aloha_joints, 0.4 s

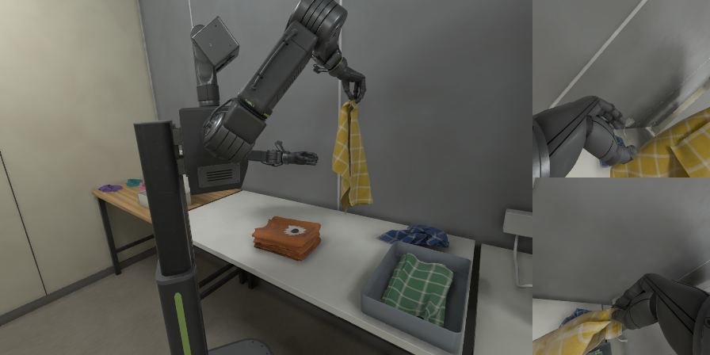R joints 142 15 -115 90 94 -69 76, 551 -9 564, 17 -1 -98, 98 -7 17, 0, tips 13 34 104, 18 43 106, 2 39 105, -11 39 102, -23 40 92. L joints 1 67 -18 112 165 -15 -15, 500 226 329, 19 -98 -5, -98 -19 -1, 35, tips 13 -16 104, 18 -63 105, 4 -64 105, -11 -64 102, -23 -66 92. Torso joints 812. Base. Camera -24 -800 547, 28 93 -25, 95 -30 -6
[0.026, 1.173, -0.311, 1.961, 2.881, -0.255, -0.270, 0.44, 0.013, -0.016, 0.104, 0.018, -0.063, 0.105, 0.004, -0.064, 0.105, -0.011, -0.064, 0.102, -0.023, -0.066, 0.092, 2.474, 0.262, -2.001, 1.578, 1.639, -1.207, 1.335, 0.00, 0.013, 0.034, 0.104, 0.018, 0.043, 0.106, 0.002, 0.039, 0.105, -0.011, 0.039, 0.102, -0.023, 0.040, 0.092, 0.812, 0.000, 0.000, 0.000]

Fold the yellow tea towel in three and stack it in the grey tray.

[-0.029, 1.122, -0.253, 1.972, 2.880, -0.247, -0.268, 0.44, 0.013, -0.015, 0.104, 0.018, -0.063, 0.105, 0.004, -0.064, 0.105, -0.011, -0.064, 0.102, -0.023, -0.066, 0.092, 2.475, 0.270, -1.984, 1.559, 1.650, -1.210, 1.289, 0.00, 0.017, 0.062, 0.088, 0.016, 0.024, 0.096, 0.005, 0.030, 0.100, -0.011, 0.039, 0.102, -0.024, 0.040, 0.092, 0.812, 0.000, 0.000, 0.000]
